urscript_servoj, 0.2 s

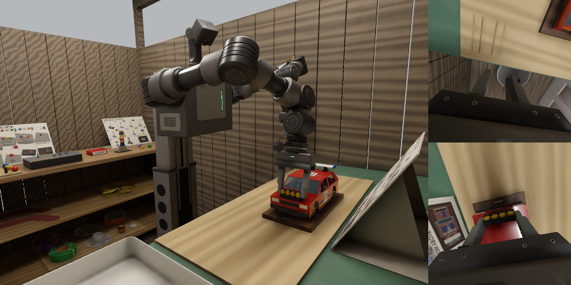R joints 102 10 -123 86 -72 12 80, 554 -181 941, -2 -21 -98, -99 11 0, 63. L joints 116 38 -112 135 -72 11 -1, 399 247 1044, 0 1 -100, -11 -99 -1, 42. Torso joints 780. Base. Camera 787 -906 1215, -57 80 -16, 82 58 -3
servoj([1.7724, 0.1725, -2.1415, 1.5012, -1.2624, 0.2024, 1.4020]) # right
rq_move(108) # right
servoj([2.0263, 0.6638, -1.9497, 2.3594, -1.2635, 0.1849, -0.0238]) # left
rq_move(158) # left
set_torso([0.780])
set_base([0.000, 0.000, 0.0000])

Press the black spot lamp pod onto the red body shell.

servoj([1.7738, 0.1729, -2.1403, 1.5033, -1.2635, 0.2014, 1.4037]) # right
rq_move(131) # right
set_base([0.000, 0.000, -0.0002])
